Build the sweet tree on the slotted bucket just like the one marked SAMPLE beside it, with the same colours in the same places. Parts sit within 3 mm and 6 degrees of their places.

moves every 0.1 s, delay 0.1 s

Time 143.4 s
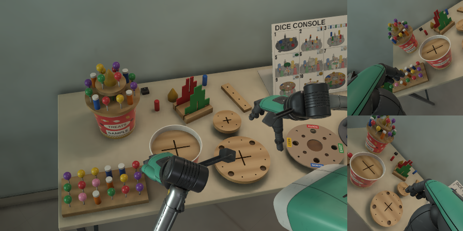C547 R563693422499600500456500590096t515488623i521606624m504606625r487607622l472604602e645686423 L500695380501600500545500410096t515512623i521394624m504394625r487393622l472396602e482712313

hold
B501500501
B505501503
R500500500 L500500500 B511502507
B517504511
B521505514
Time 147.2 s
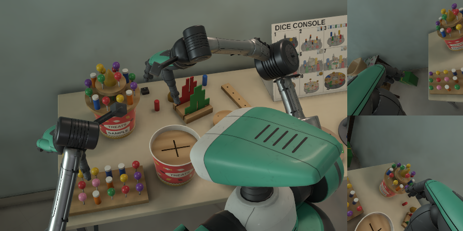C547 R495674445499600500434499575096t515488623i521606624m504606625r487607622l472604602e574669466 L446676387500600501567501426096t515512623i521394624m504394625r487393622l472396602e448693319

R498485502e503481499 L498484502e502481497
R498492503499500499500e502487501 L498492503499500499500e502486495
R498499503e500496502 L498499502e502495497
hold
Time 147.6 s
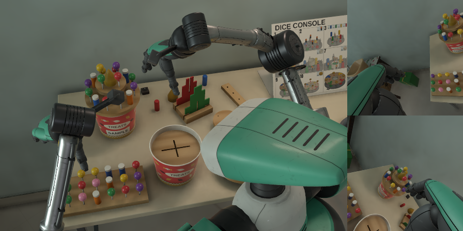C547 R495669445499600500434500575096t515488623i521606624m504606625r487607622l472604602e574664466 L445671388501600500567500426096t515512623i521394624m504394625r487393622l472396602e449687318

L499501501
hold
hold
hold
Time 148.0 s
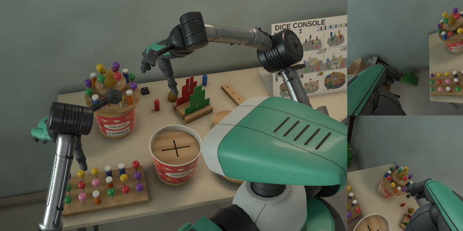C547 R494670446500600499434500575096t515488623i521606624m504606625r487607622l472604602e574664466 L445671389501600500567499426096t515512623i521394624m504394625r487393622l472396602e448688319

Rr500499500
R500500500i501500500m501500500r500482501l500495503
Ri502500500r501452490l503467506
Ri502500500m502500500r502438461l507440489
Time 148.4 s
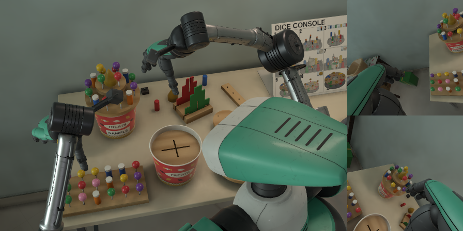C547 R494670446500600499434500575096t515488623i522605624m504606625r488594623l472600604e574664466 L445671388501600500567500426096t515512623i521394624m504394625r487393622l472396602e448688318

Rr502458450l507444460
Rr501484463l502472455
Rr501498482l501495473
hold
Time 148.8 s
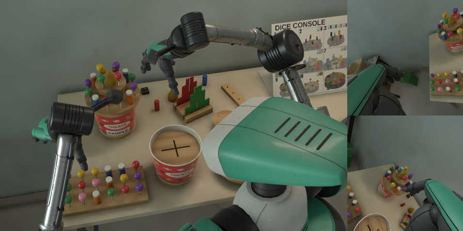C547 R494670446500600499434500575096t515488623i523606624m506606625r490541574l479538571e574664466 L445671388501600500567500426096t515512623i521394624m504394625r487393622l472396602e448688318

Rr500500495l501500498
R500499499499500501500r500500498l501500498
R498500497497500502500r500500498
R496502494494500504500l500500498e503501502
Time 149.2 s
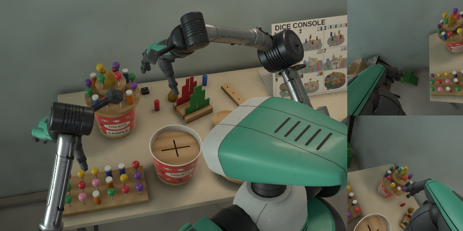C547 R494670445499600499434500575096t515488623i523606624m506606625r490540567l479538562e574665466 L445671388501600500567500426096t515512623i521394624m504394625r487393622l472396602e448688318

R493504490490501506500e505500502
R491504486485502508500e506500503
R489503481480502509500l500501499e506503505
R487502477475504510500e508504506
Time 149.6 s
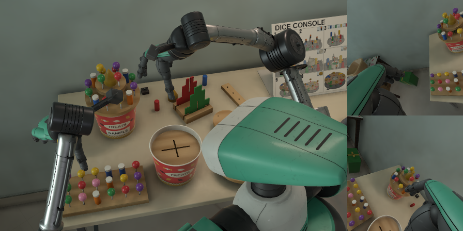C547 R491671441492599486435505575096t515488623i523606624m506606625r490540566l479538560e576665467 L445671388501600500567500426096t515512623i521394624m504394625r487393622l472396602e448688319

R487500473470505511500e509505507
R487495470465507511500e511506508
R488489469459510511500e513505508 L500499500
R489482468453512509500e514505508
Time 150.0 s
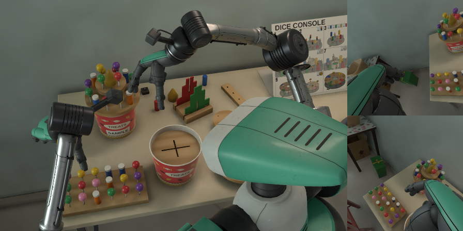C547 R485670428475580446438530573096t515488623i523606624m506606625r490540566l479539560e580667470 L445671388501600500567500426096t515512623i521394624m504394625r487393622l472396602e448688318

R491474471447514507500e516507509
R492466476441516503500e516508509
R493459486436517500500e517508509
R493453497432518497500e518509509
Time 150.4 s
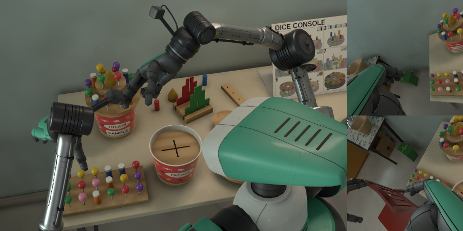C547 R480657415455522413447572546096t515488623i523606624m506606625r490540566l479539560e586669473 L445671388501600500567500426096t515512623i521394624m504394625r487393622l472396602e448688319

R494450512427518493500e519510509
R494451527423517490500e519512509
R494454545420517488500e520511508
R495463560418515486500e520512508
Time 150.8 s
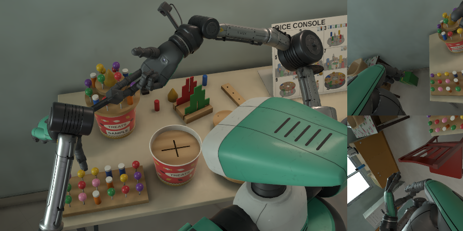C547 R477635423434450444459587471096t515488623i523606624m506606625r490540566l479539560e593673476 L445671388501600500567500426096t515512623i521394624m504394625r487393622l472396602e448688319

R497475573416514486500
R499490582416513488500
R503506587416513490500
R507517591420514494500
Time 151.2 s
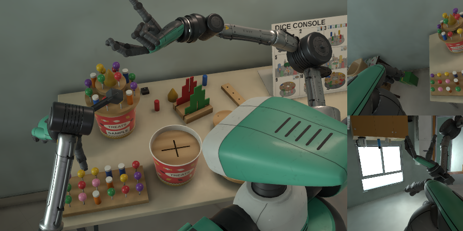C547 R475626455420446525459519411096t515488623i523606624m506606625r490540566l479539560e601677479 L445671388501600500567500426096t515512623i521394624m504394625r487393622l472396602e448688318

R514521593427518498500
R522524591435521501500e519505500
R530530585441523503500e518503499
R535536575446524504500e516504499
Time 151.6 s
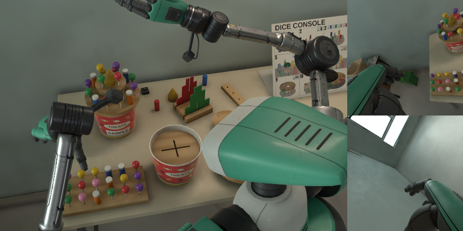C547 R481637493431501572441442444096t515488623i523606624m506606625r490540566l479539560e609680479 L445671389501600500567500426096t515512623i521394624m504394625r487393622l472396602e448688318

R537541565450524503500e514504499
R539544554454524503500e512504499
R539544543459523503500e512504499
R538544532463522502500e510501498
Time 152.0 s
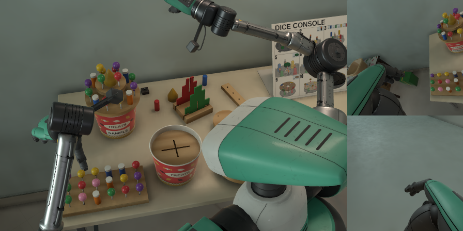C547 R494653516451544575436423504096t515488623i523606624m506606625r490540566l479539560e613682479 L445671389501600500567500426096t515512623i521394624m504394625r487393622l472396602e448688319

R535540524467520501500
R532535517472518501500
R528530511477515500500
R523525507481513500500
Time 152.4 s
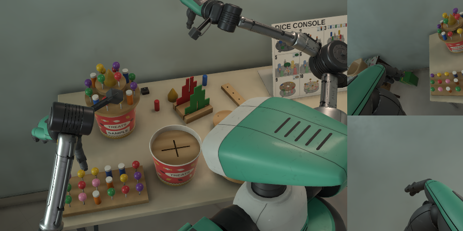C547 R509671526467575558446435554096t515488623i523606624m506606625r490540566l479539560e617684479 L445671388501600500567500426096t515512623i521394624m504394625r487393622l472396602e448688319

R518519504485510500500e504500499
R513513502490507500500e503497498
R507506500495504499500
R503502500
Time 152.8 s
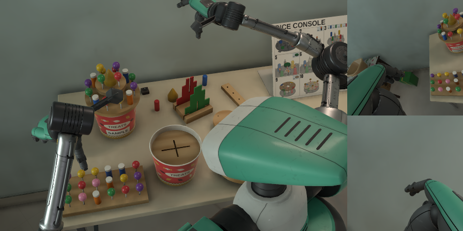C547 R517680528474586544456449574096t515488623i523606624m506606625r490540566l479539560e619684478 L445671388501600500567500426096t515512623i521394624m504394625r487393622l472396602e448688319

hold
R500499500500500500500
hold
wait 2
R500511500497500498500t500503501i500494501m500497500
